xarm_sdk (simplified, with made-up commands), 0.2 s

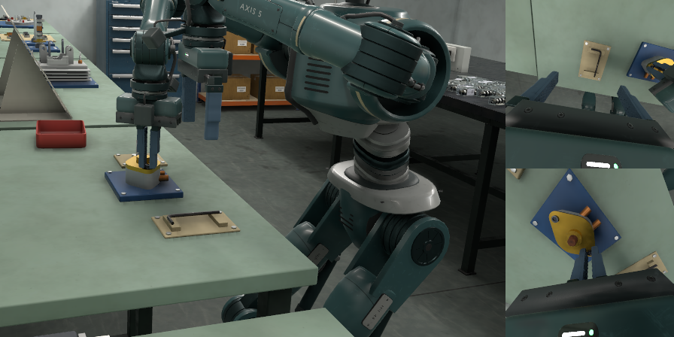R 452 28 64, 0 0 -100, -88 48 0, 9. L 416 215 181, 0 0 -100, 0 -100 0, 110. Base. Camera 735 1183 417, -38 -88 -29, -92 38 7
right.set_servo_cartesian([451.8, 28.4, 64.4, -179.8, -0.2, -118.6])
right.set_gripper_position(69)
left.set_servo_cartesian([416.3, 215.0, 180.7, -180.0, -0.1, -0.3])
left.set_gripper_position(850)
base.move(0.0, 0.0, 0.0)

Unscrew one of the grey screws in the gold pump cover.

right.set_servo_cartesian([451.6, 29.6, 65.3, -180.1, -0.2, -91.1])
right.set_gripper_position(0)
left.set_servo_cartesian([416.1, 215.3, 180.2, -180.0, -0.1, -0.2])
base.move(-0.1, 0.0, 0.0)
